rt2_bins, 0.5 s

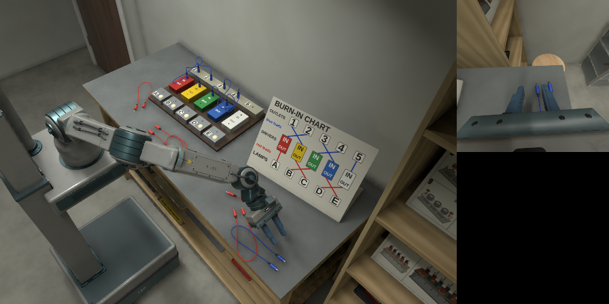R 357 -723 99, 1 -71 -70, -100 -2 0, 34. Base. Camera -138 -1042 1164, 44 49 -75, 74 -67 -1

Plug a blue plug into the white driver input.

0 123 118 101 115 127 136 177 128 128 128
